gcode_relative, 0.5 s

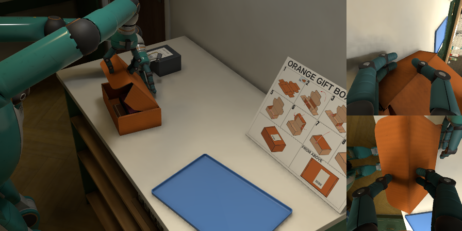R 504 3 196, -15 9 -98, 99 -5 -16, 50, tips 0 -35 145, 12 33 146, -12 33 147. L 629 46 52, -1 -76 -65, -14 -64 75, 30, tips 0 25 145, 12 -23 146, -12 -23 147. Base. Camera 130 -1244 947, 33 73 -60, 91 -42 -1

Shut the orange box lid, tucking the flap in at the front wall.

T1 G91 G1 X-16.6 Y4.5 Z-25.4 A-1.0 B-16.1 C-0.8 S49.8
T2 G91 G1 X-1.7 Y-2.1 Z2.5 A0.0 B0.0 C0.0 S30.9
